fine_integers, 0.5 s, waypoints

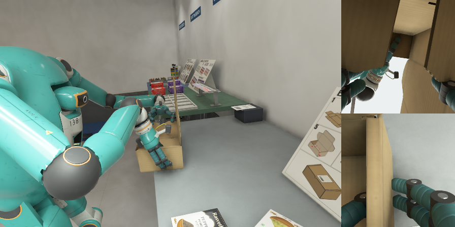R 450 -138 830, 39 -6 -92, -13 -99 1, 6, tips 0 -24 144, 12 -1 145, -12 -1 145. L 473 145 897, -6 -97 -21, 99 -4 -10, 79, tips 0 49 145, 12 -47 147, -12 -48 147. Base. Camera 402 -735 1197, 12 95 -29, 98 -16 -9
44965,-13800,82987,30373,-1960,6318,577,0,-2384,14417,1151,-84,14470,-1152,-110,14490,47312,14490,89714,13626,14196,-12104,7946,0,4906,14524,1152,-4748,14678,-1151,-4752,14657,0,0,0

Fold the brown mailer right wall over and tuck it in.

45036,-13476,82700,30416,-1912,6255,428,0,-2404,14454,1152,-152,14423,-1151,-189,14473,47287,14518,89107,13584,14311,-12191,8105,0,5020,14521,1151,-4855,14607,-1152,-4751,14655,3,19,0
